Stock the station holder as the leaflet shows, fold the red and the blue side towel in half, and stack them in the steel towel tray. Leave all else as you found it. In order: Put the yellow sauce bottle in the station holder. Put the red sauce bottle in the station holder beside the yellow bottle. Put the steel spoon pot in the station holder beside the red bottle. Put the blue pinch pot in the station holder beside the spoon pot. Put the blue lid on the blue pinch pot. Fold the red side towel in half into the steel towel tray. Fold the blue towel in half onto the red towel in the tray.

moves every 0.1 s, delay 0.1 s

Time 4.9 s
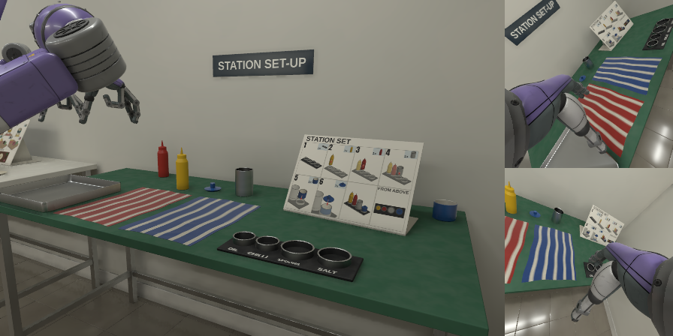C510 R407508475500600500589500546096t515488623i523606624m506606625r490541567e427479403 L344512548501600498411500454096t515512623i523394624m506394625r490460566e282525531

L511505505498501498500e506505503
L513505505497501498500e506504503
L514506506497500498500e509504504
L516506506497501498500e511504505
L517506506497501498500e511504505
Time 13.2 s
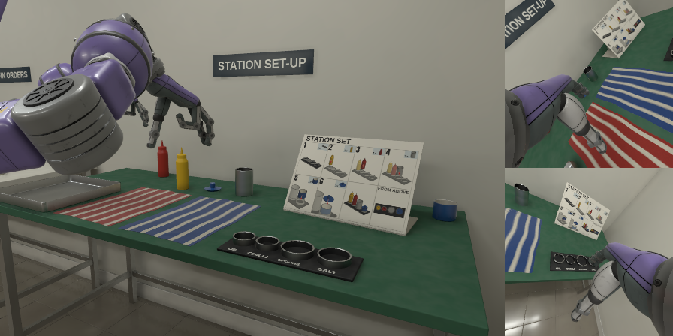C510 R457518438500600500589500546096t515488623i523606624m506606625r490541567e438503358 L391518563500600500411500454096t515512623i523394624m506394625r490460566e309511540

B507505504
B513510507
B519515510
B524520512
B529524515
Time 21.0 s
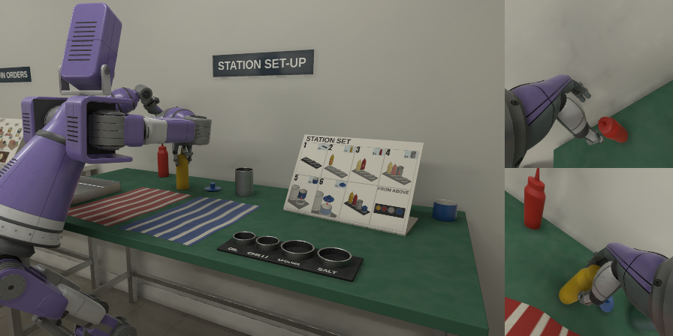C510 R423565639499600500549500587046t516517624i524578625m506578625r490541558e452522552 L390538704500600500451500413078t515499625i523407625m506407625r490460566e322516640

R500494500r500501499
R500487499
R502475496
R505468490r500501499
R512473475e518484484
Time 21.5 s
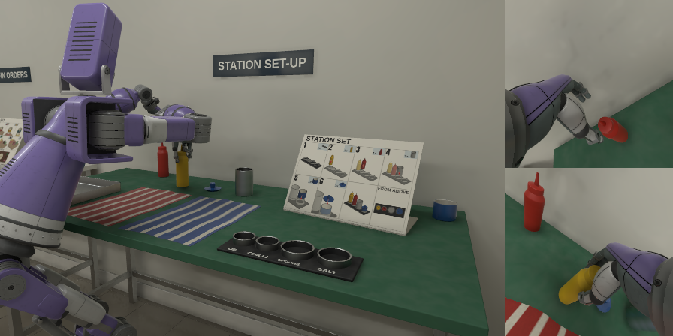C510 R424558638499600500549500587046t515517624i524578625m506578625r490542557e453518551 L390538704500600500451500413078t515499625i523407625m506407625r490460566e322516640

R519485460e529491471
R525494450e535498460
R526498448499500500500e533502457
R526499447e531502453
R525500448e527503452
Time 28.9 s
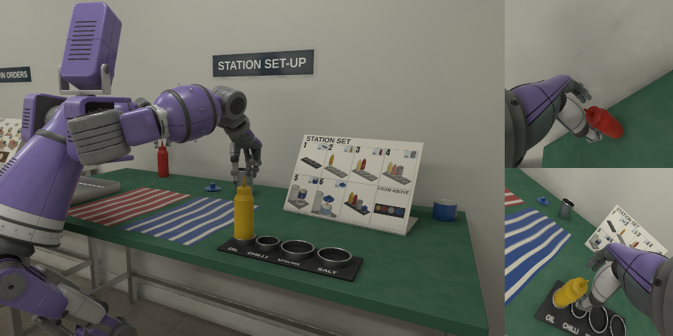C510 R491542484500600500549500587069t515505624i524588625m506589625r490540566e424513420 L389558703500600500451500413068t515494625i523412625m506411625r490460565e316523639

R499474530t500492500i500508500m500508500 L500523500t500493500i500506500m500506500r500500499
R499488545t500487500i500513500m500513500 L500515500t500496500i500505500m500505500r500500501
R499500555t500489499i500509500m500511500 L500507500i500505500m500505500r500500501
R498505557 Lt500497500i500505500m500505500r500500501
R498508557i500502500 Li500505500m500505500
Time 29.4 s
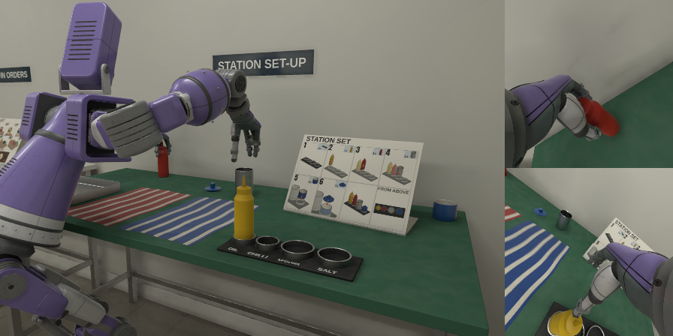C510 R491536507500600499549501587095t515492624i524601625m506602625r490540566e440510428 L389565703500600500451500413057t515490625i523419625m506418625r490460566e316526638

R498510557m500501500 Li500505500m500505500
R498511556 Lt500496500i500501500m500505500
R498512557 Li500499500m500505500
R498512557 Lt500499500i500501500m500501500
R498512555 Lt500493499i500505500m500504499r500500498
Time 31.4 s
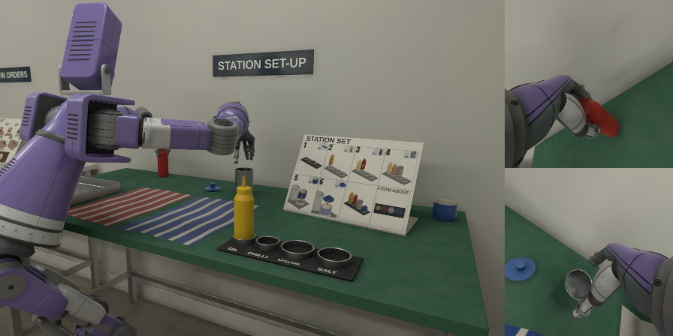C510 R491557613500600500549500587096t515491623i524603625m506603625r490540566e474524518 L389565703500600500451500413047t515486624i524424626m506425625r490458556e316526638

R501501503
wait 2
R500500500
hold
Rt500503501i500498500m500497500
R500504500t500506501i499500500m500499500 L500496500
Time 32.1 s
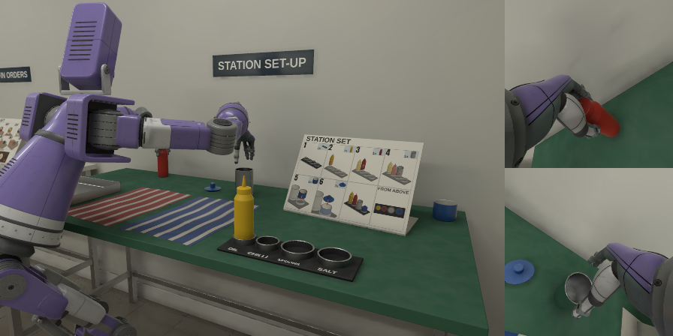C510 R491557613500600500549500587096t515491624i524602626m506603625r490540566e473524519 L389565703500600500451500413047t515486624i524424626m506425625r490458556e316526638

R501509500t500510502i500498500m500496500r500500499 L500490500
R501518499t500502500i500499500m500499500r500500501 L500480499e500490501
R502524498t500497500i500498500m500499500r500500501 L498473497500501500500
R501527498 L490468489500505500500
R501527499t500502500i500498500m500497500 L481470480500509500500
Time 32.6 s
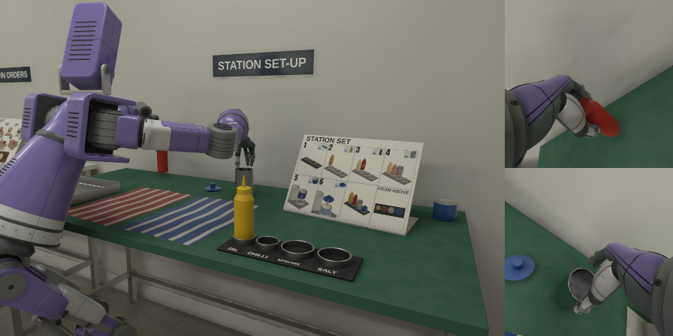C510 R492567613500600500549500587091t515494625i524600626m506600625r490540566e473528518 L387556701500600500449500414047t515486624i524424626m506425626r490458556e314522638

R500520500i500496500m500495500 L473475472500512500500
R500512500t500506500i500493500m500493500 L471482469499513500500
R500506500t500509500i500489500m500489500 L473486470499512500500
Rt500510500i500489500m500488500 L478490475499510500500
Rt500509499i500501499m500497500 L485493483500507500500
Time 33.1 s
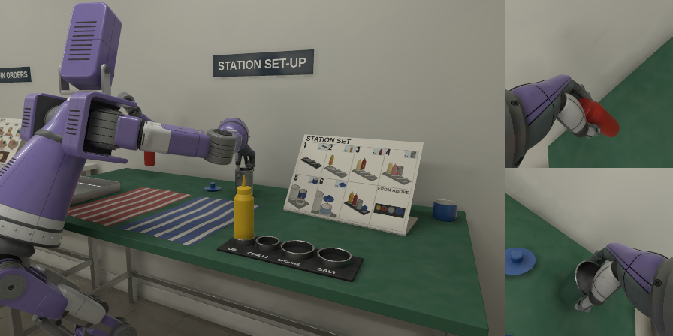C510 R492573613500600500549500587071t515503625i524589626m506589625r490540567e473532517 L374547688500600500433500426047t515486624i524424626m506425626r490458556e296519632

Rt500501500i500501500r500500499 L491495490500504500500
Rt500508500i500496500m500496499r500500497 L496497495499502500500
Rt501514500i499491500m500491499
Rt501516500i499492500m500491499r500500497 L499499500
Rt501518499i499490500m500489499r500500497
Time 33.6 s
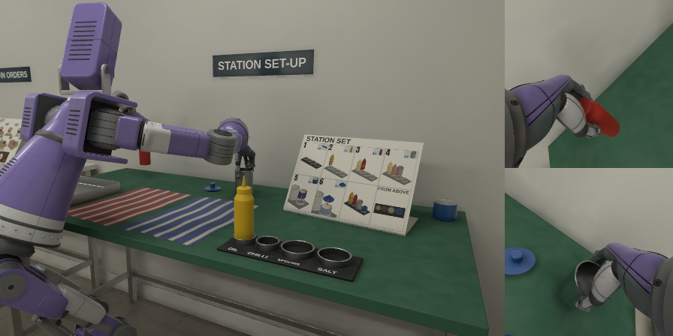C510 R492573613500600500549500587069t515505624i524589625m506589625r490540563e473532517 L371546685500600499430500429047t515486624i524424626m506425626r490458556e293518631

Rm500489499r500500497
Rt500518499r500500497
Rr500501497
hold
Rr500501497
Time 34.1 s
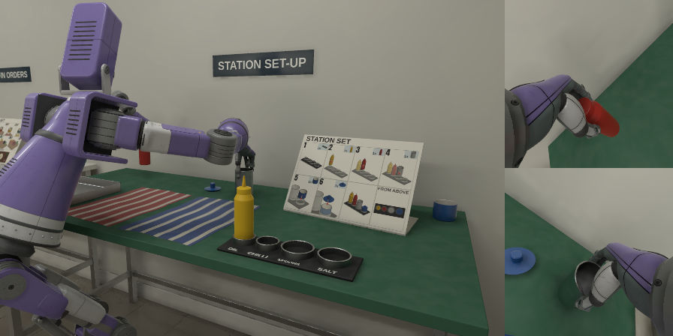C510 R492573613500600500549500587069t515504624i524588625m506588625r490541559e473532517 L371546685500600499430500428047t515486624i524424626m506425626r490458556e293518631

hold
hold
R500495500r500501499 L503498496
R500488499 L506495490
R500476496 L512491482
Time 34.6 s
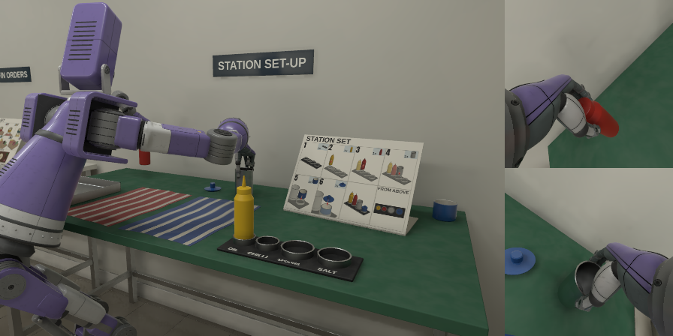C510 R492571613500600500549500587069t515504624i524588625m506588625r490542556e473531517 L372545684500600499430500428047t515486624i524424626m506425626r490458556e293518631

R499468490500501500500e505483493 L518487473
R497470475500503500500e509485478 L524484465
R494479459500504500500e511491463 L528481460500501500500e512495507
R493488449500505500500e510497453 L529480457
R493491445500506500500e507497450 L531479456
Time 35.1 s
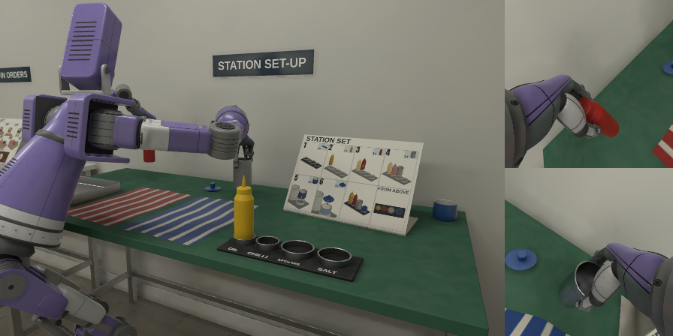C510 R489559599501600501554499584069t515504624i524588625m506588625r490542556e477525503 L384537666500600500430500429047t515486624i524424626m506425626r490458556e298516633

R493495443499506501500e504497448 L530481456
R492494443499506501500e501494448 L530480457
R492494444499506501500 L529480457
R492493444500506500500 L530480457
R493494443499507500500 L530480456500500501500
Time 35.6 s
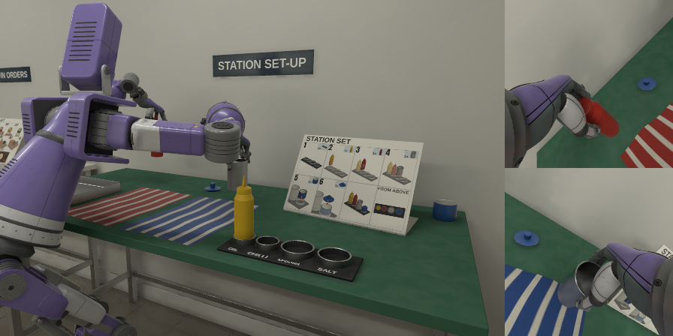C510 R484556570501600501562499578069t515504624i524588625m506588625r490542556e475523477 L398527643500600500430500429047t515486624i524424626m506425626r490458556e314513638

R493494444499507501500 L531480456
R493494450499505501500 L530480456
R494495458500504501500 L530480456e537463497
R496497471500503501500 L529481457e533456492
R497497482 L529480458500500499500e533457488
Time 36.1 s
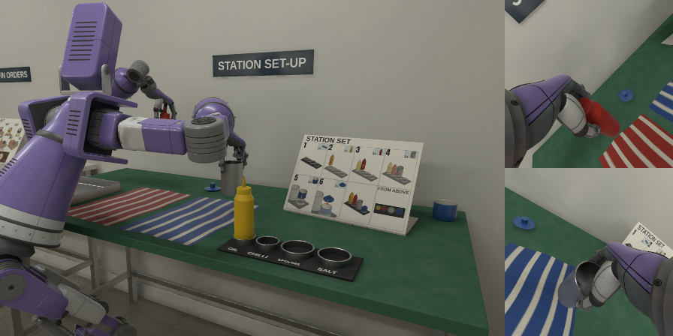C510 R480554547500600500569500572069t515504624i524588625m506588625r490542556e467518455 L413517620499600500430500429047t515486624i524424626m506425626r490458556e336499638

R499498492499501500500 L530481457e535459484
R500499498 L529480459e533461481
L526482463e533470481
L522485468e530480483
L515490478500500500500e522488487
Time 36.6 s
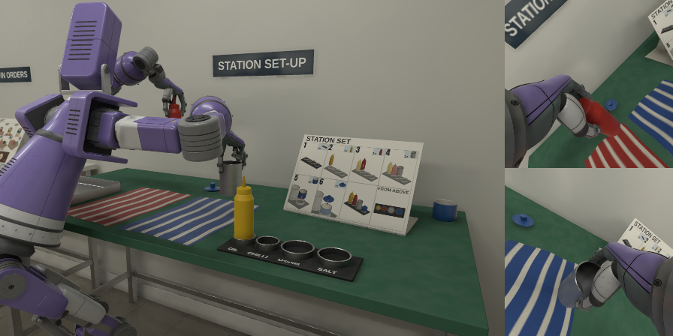C510 R480553545500600500570500572069t515504624i524588625m506588625r490542556e466518453 L426509599500600500430500429047t515486624i524424626m506425626r490458556e353482629

L509493487e513493492
L504496494e505497497
L501498498
hold
hold
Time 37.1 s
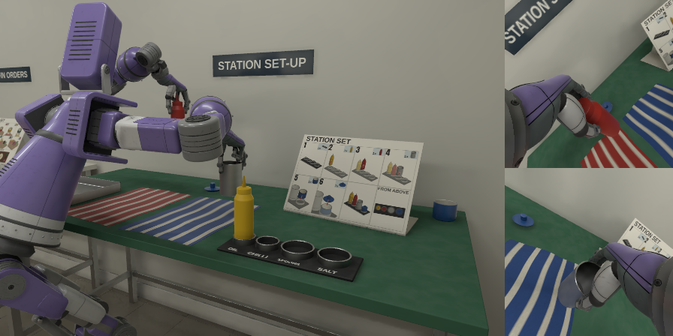C510 R480553545500600500570500572069t515504624i524588625m506588625r490542556e466518453 L428507596500600500430500429047t515486624i524424626m506425626r490458556e357480626

hold
B499498500
Rt499519499i500491500r500501500 B499496501
B498493502
B497491502
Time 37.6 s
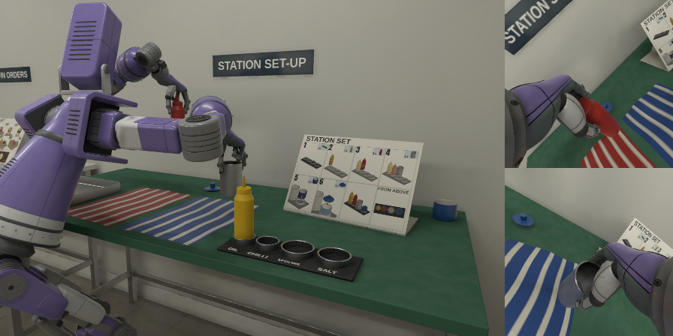C510 R481553544500600500570500572069t514505624i524588625m506589625r490543556e467518452 L429507595500600500430500429047t515486624i524424626m506425626r490458556e357480625

B496489502
B496486503
B496484504
Rt501518500 B495482505
B494481505
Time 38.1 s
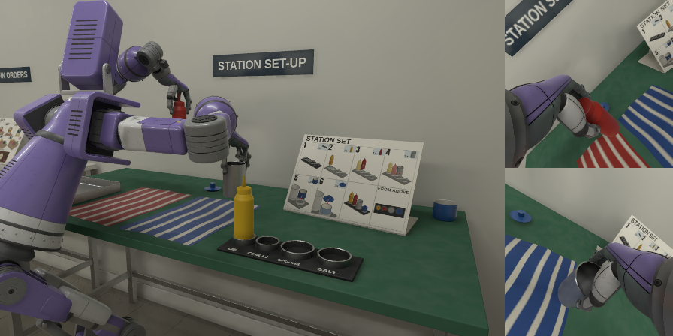C510 R484553539500600500569500573069t514505624i524588625m506589625r490543556e471518447 L432507589500600500431500428047t515486624i524424626m506425626r490458556e359480618

B493479505
Rt502519499i499492500 B493476505
B493474506
B492472506
B491471507
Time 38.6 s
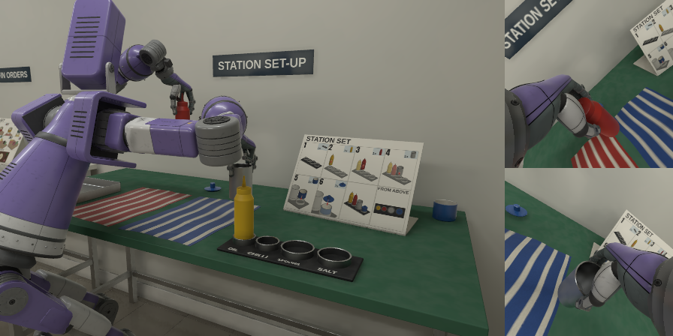C510 R490553530500600499567500574069t515504624i524588625m506588625r490543556e479518438 L437507579500600500432500426047t515486624i524424626m506425626r490458556e364480607

B491470507
B491468508
B490465508
B489464508
B489464508
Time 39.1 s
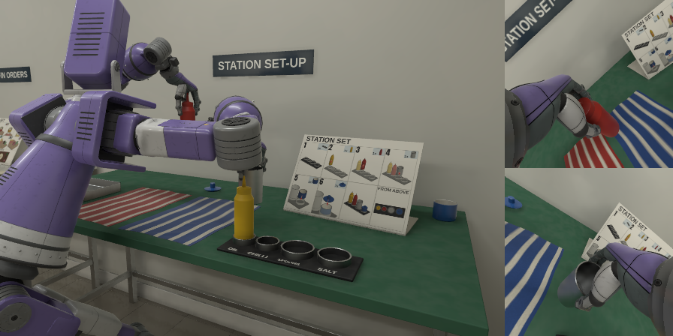C510 R498553519500600500565500576069t515504624i524588625m506588625r490543556e490518426 L444507566500600500434500425047t515486624i524424626m506425626r490458556e370480592

B489462509
B489461510
B488460510
B488460509
B488459509
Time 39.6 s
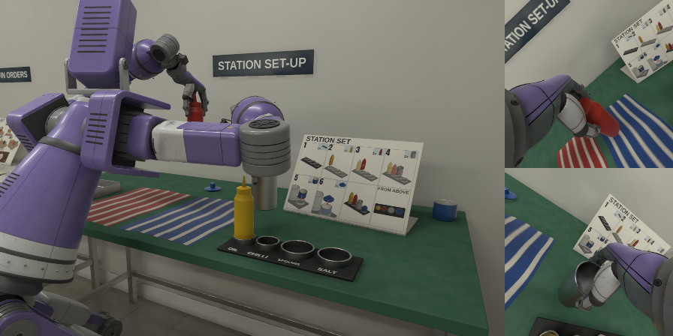C510 R508553505500600500563500578069t515504624i524588625m506588625r490543556e503518412 L452507551500600500437500422047t515486624i524424626m506425626r490458556e377480574

B488458510
B488458510
B487457510
B487456510
B488457510
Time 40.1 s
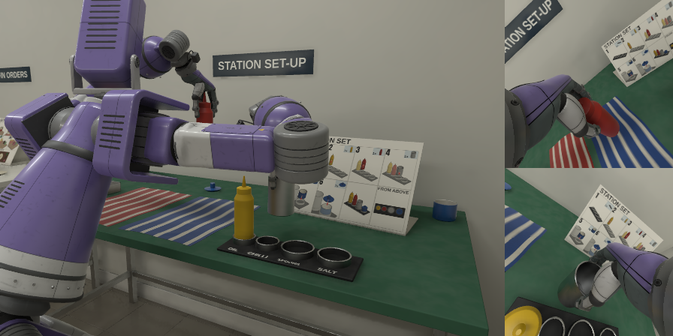C510 R520553491500600500560500580069t515504624i524588625m506588625r490543556e518518398 L462507534500600500440500420047t515486624i524424626m506425626r490458556e387480555

B488457510
B488458510
B487458510
B487458510
B488459509
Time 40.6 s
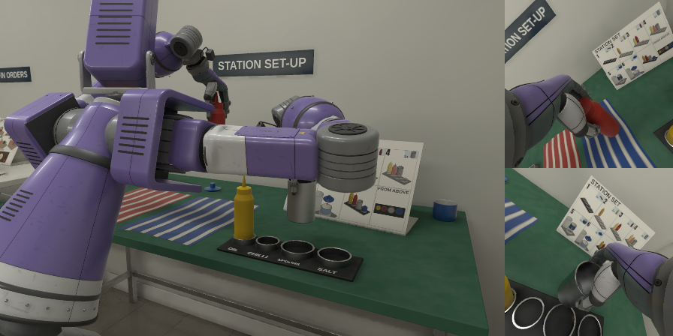C510 R532553477500600500557500582069t515504624i524588625m506588625r490543556e533518384 L473507518500600500443500418047t515486624i524424626m506425626r490458556e396480537

B488459510
B488459510
B488460510
B489461509
B490463508
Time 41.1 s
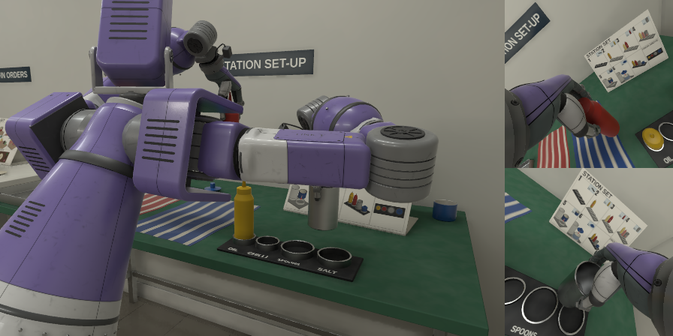C510 R544553464500600500554500584069t515504624i524588625m506588625r490543556e548518371 L483507504500600500445500416047t515486624i524424626m506425626r490458556e406480519

B490465508
B490465508
B490467508
B490469507
B491470507
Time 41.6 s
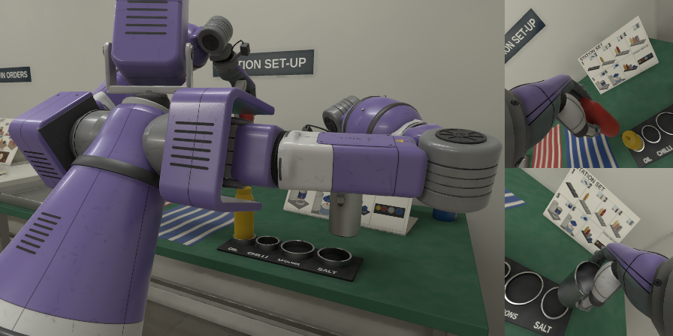C510 R554553454500600500552500586069t515504624i524588625m506588625r490543556e561518361 L492507492500600500448500415047t515486624i524424626m506425626r490458556e415480505

B492472507
B493474506
B493475506
B493477505
B494480505
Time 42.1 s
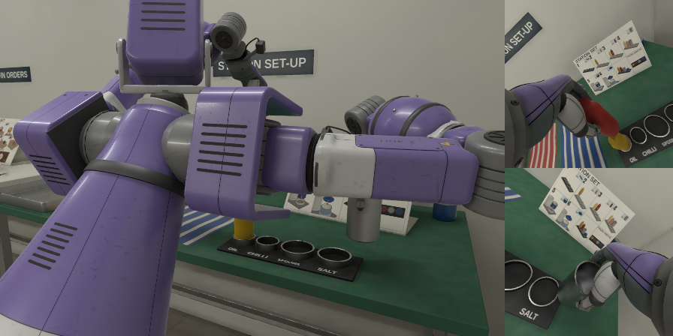C510 R562553447500600500550500587069t515504624i524588625m506588625r490543556e571518354 L500507483500600500450500414047t515486624i524424626m506425626r490458556e422480494

B494482504
B495484504
B496486503
B497488503
B497490502
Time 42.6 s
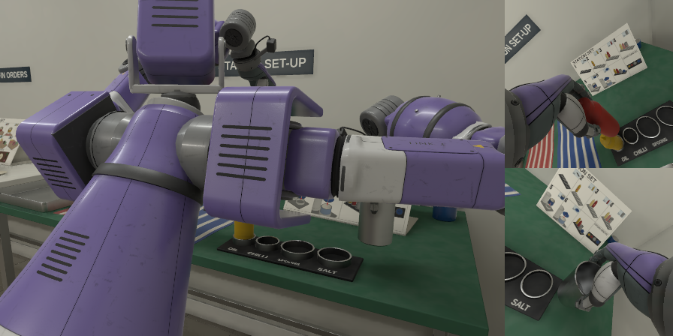C510 R567553442500600500549500587069t515504624i524588625m506588625r490543556e577518349 L504507477500600500451500413047t515486624i524424626m506425626r490458556e427480488

B497492502
B498495501
hold
hold
hold
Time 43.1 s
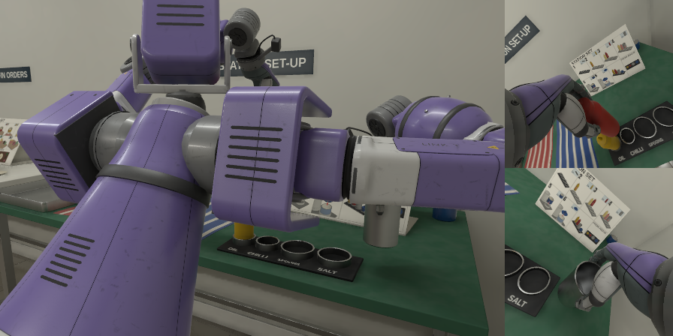C510 R568553441500600500548500587069t515504624i524588625m506588625r490543556e579518348 L505507476500600500451500413047t515486624i524424626m506425626r490458556e428480486

L500504500
L500511499
L500523499
L501534499
L501546499
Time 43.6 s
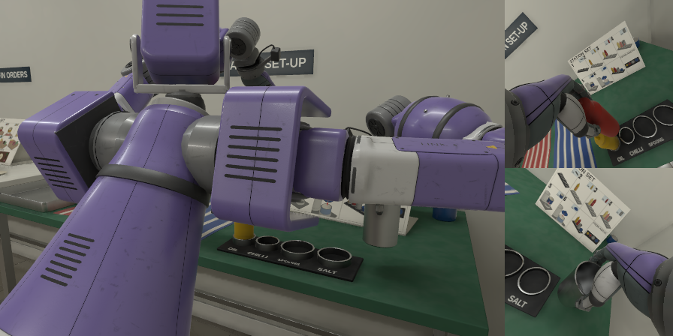C510 R568553441500600500548500587069t515504624i524588625m506588625r490543556e579518348 L505516476500600500451500413047t515486624i524424626m506425626r490458556e428485488

L501551499e501523509
L501556499e501525509
L501554499e502525508
L500549498e503525507
L500541498e503524506
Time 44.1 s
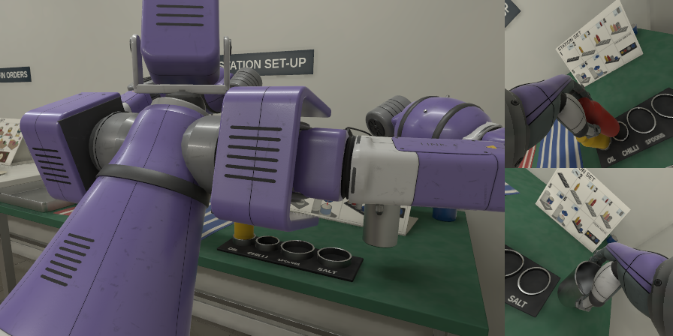C510 R568553441500600500548500587069t515504624i524588625m506588625r490543556e579518348 L506543475500600500451500413047t515486624i524424626m506425626r490458556e429497493

Rt502519499i498491500 L501528499e501515504
L501516500
L500507500
hold
hold
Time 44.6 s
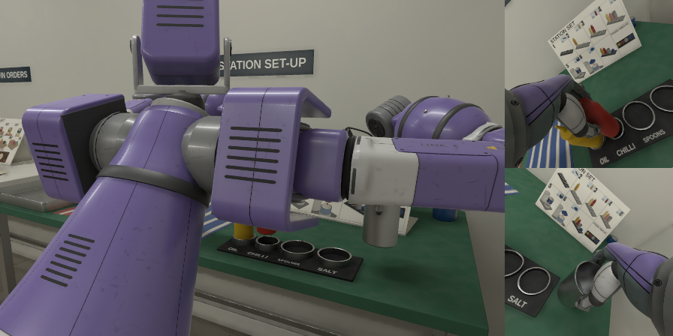C510 R568553441500600500548500587069t516504624i523588625m506588625r490543556e579518348 L506552475500600500451500413047t515486624i524424626m506425626r490458556e430502494

hold
hold
Rt499519499m501490499 L501503500
L502507501
L502512501
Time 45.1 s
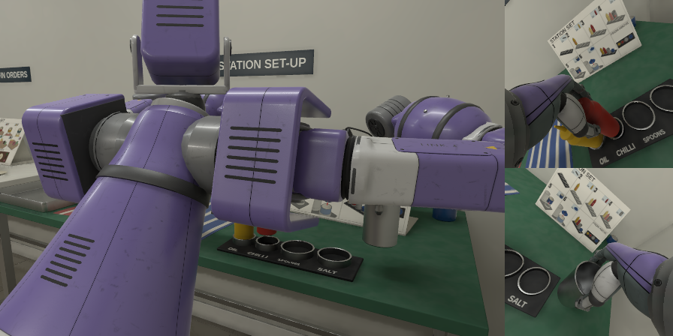C510 R568553441500600500548500587069t515504624i523588625m506588625r490543556e579518348 L507554475500600500451500413047t515486624i524424626m506425626r490458556e430503494

L501514501
L500513500
L500511499
L500510499
L500510500
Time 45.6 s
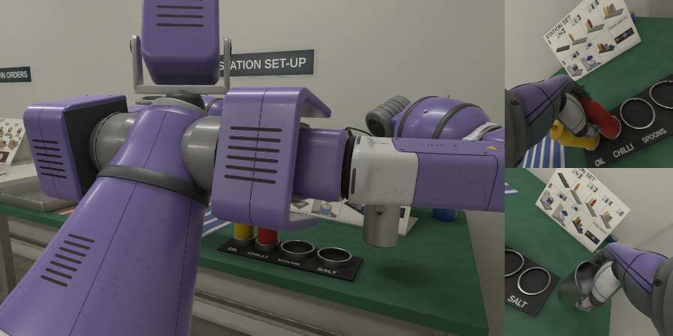C510 R568553441500600500548500587069t515504624i523588625m506588625r490543556e579518348 L507560475500600500451500413046t515486624i524424626m506424626r490458556e431507494

L500509500
L500507500
hold
hold
L500501500499500500500
hold
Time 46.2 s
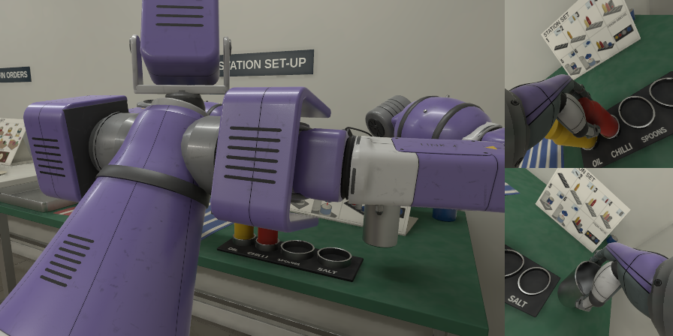C510 R568553441500600500548500587069t515504624i523588625m506588625r490543556e579518348 L507563475500600500451500413046t515486624i524424626m506425626r490458556e431509494

L499502500t502486499i499508499m500507498r500499500
Lt501495500i500503500m500503500
L500501500t500501500i500499500m500499500r500501500
Li500498500m500498500r500501500
Ri500492500 Lt500501500i500498500m500498500
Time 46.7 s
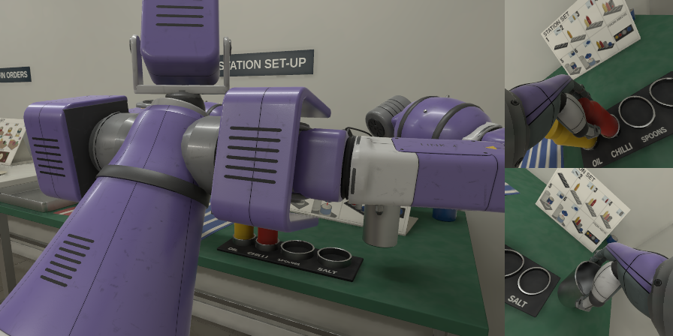C510 R568553441500600500548500587069t515504624i523588625m506588625r490543556e579518348 L507563475500600500451500413050t515488625i524423626m506424626r490458556e431509494

Lt500502500i500497500m500498500
Lt500505500i500493500m500493500r500500501
Lt500501500i500497500m500497500r500501504
Lt500505500i500494500m500493500r500501505
Lt500505500i500494500m500493500r500501506
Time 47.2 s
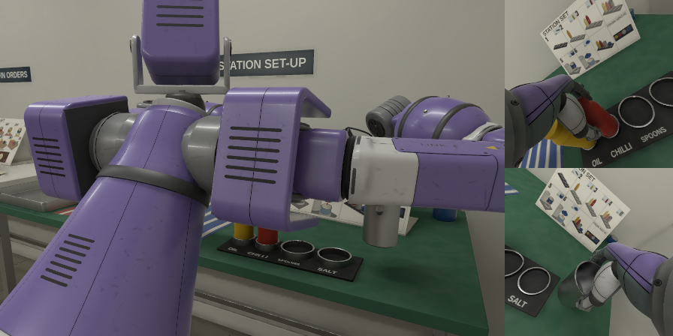C510 R568553441500600500548500587069t515505624i524588625m507589625r490543556e579518348 L507563475500600500451500413060t515492625i524417626m506417626r490459560e431509494

Lt500504500r500501505
Lr500500504
hold
Lr500500502
Lr500500502
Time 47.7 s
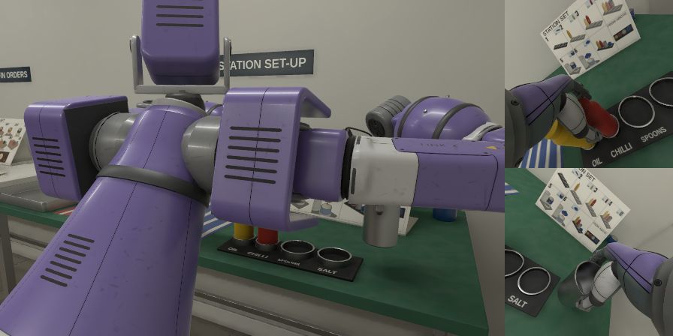C510 R568553441500600500548500587069t515505624i524588625m507589625r490543556e579518348 L507563475500600500451500413069t515496625i524412626m506411626r490460565e431509494

hold
Lr500500501
L500496500
L500489499
Rt501519500m499489499 L500478500e498483499
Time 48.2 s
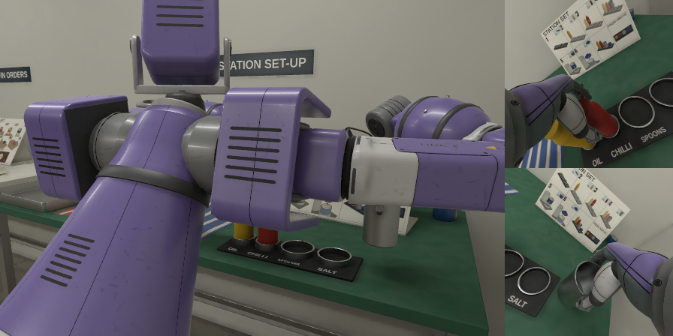C510 R568553441500600500548500587069t515505624i524588625m507589625r490543556e579518348 L507562475500600499451500413070t515496625i524412626m506411626r490460567e431508494

L500467500r500500499
R497500501 L500460500
R492501504 L499459500
R484502508 L494459503
R476503513 L487461507501500500500
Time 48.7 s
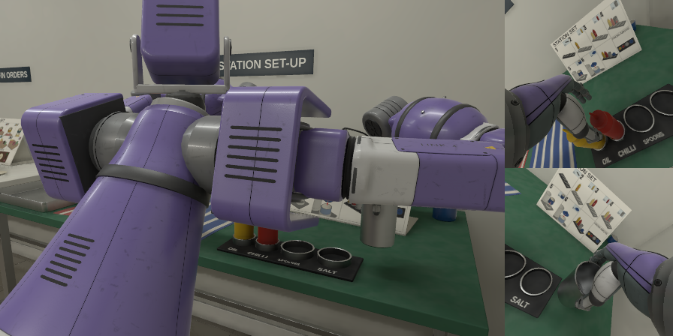C510 R565554442500600500548500587069t515504625i524588625m506588625r490543556e580519351 L506542475500600500451500413070t515496625i524412626m506411626r490460566e429498493

R466504517 L473472514e466488498
R459505521 L459487521e449500499
R455506523 L450497526e440508496
R453507524 L448501527e437513492
R453506523 L447501527e436514486
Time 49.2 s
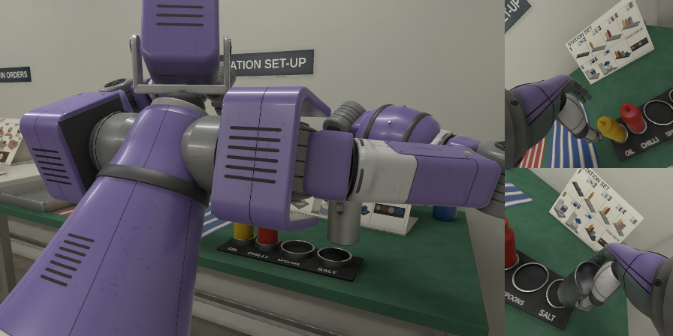C510 R545557454500600500548500587069t515504625i524588625m506588625r490543556e582524375 L486535487500600501451501413070t515496625i524412626m506411626r490460566e403498491

R455506522 L448503526
R460506520500501500500 L452503524
R466505518e485504543 L458503522
R477503512 L471503515
R486501507 L481502510
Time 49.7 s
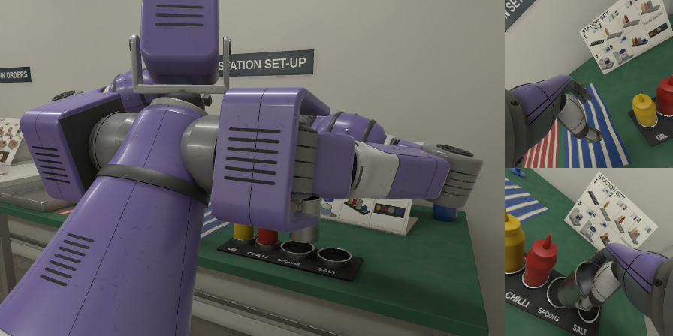C510 R527560464500600500549500587069t515504625i524588625m506588625r490543556e576527400 L464536499500600500451501413070t515496625i524412626m506411626r490460566e378505482

R494501503 L491501504
R498500501 L496500502
R499500500
hold
hold
hold
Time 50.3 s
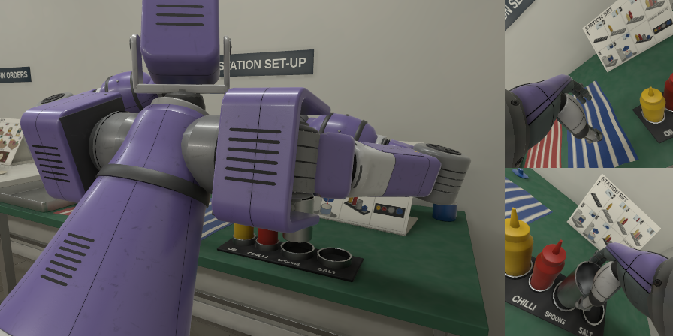C510 R525560465500600500549500587069t515504625i524588625m506588625r490543556e575528402 L462536500500600500451500413070t515496625i524412626m506411626r490460566e376506481

R500503500
R500508500
R500512500
R500513500
R500513500
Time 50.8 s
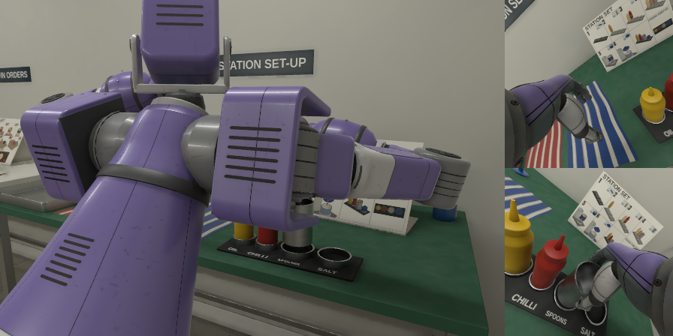C510 R525565465500600500549500587069t515504625i524588625m506588625r490543556e574530401 L462536500500600500451500413070t515496625i524412626m506411626r490460566e376506481

R500512500
R500510500
R500510499
R500510500
R500507500
